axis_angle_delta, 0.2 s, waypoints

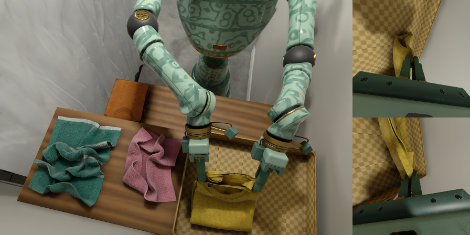R 725 -50 536, 75 16 -64, 66 -3 75, 4. L 734 101 534, 73 -16 -66, 66 -6 75, 6. Base. Camera 825 -92 1202, -37 -7 -93, -11 99 -3

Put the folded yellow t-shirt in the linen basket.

right position: -0.6 0.0 -0.7; rotation: 0.09 1.00 0.02 2.7; gripper: 0.0
left position: -0.6 0.0 -0.7; rotation: 0.08 1.00 0.00 2.7
base: 0.0 0.0 0.0
